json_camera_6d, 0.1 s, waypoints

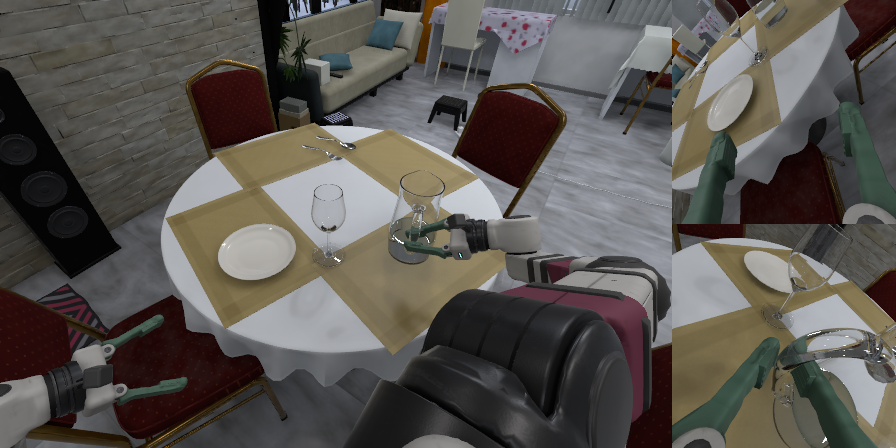R 167 35 742, -85 9 52, 25 -79 55, 11. L -287 217 570, 65 -9 76, 52 78 -35, 100. Camera 659, 0 -74 -67
{"right": {"position": [0.167, 0.035, 0.742], "rotation": [-0.460, -0.600, -0.655, 0.251, -0.795, 0.552], "gripper": 0.011}, "left": {"position": [-0.287, 0.217, 0.570], "rotation": [0.562, -0.616, -0.552, 0.516, 0.783, -0.348], "gripper": 0.100}}

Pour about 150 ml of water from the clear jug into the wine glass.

{"right": {"position": [0.176, 0.011, 0.743], "rotation": [-0.449, -0.634, -0.630, 0.254, -0.767, 0.590], "gripper": 0.000}, "left": {"position": [-0.285, 0.218, 0.570], "rotation": [0.563, -0.612, -0.556, 0.514, 0.786, -0.344], "gripper": 0.100}}
